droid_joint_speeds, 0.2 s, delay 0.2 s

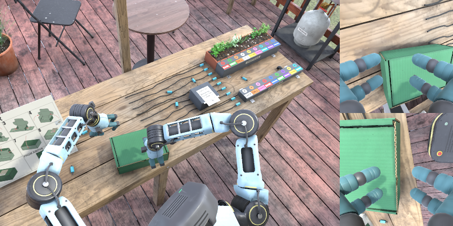R joints 122 20 -119 107 -73 65 79, 443 -38 121, 15 0 -99, -99 3 -15, 40, tips 19 -28 112, 19 28 112, -19 28 112, -19 -28 113. L joints 107 28 -114 67 -56 63 -62, 618 111 144, 15 -36 -92, -8 -93 36, 39, tips 19 28 112, 19 -28 112, -19 -28 112, -19 27 112. Torso joints 629. Base. Camera -27 134 1171, 51 -25 -82, -35 -93 7

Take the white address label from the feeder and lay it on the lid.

[-0.02, -0.01, 0.00, -0.03, 0.00, 0.00, -0.02, 0.64, 0.000, 0.000, 0.000, 0.000, 0.000, 0.000, 0.000, 0.000, 0.000, 0.000, 0.000, 0.000, -0.01, 0.18, 0.10, 0.22, 0.12, 0.02, 0.05, 0.65, 0.000, 0.000, 0.000, 0.000, 0.000, 0.000, 0.000, 0.000, 0.000, 0.000, 0.000, 0.000, 0.001, 0.000, 0.000, 0.00]
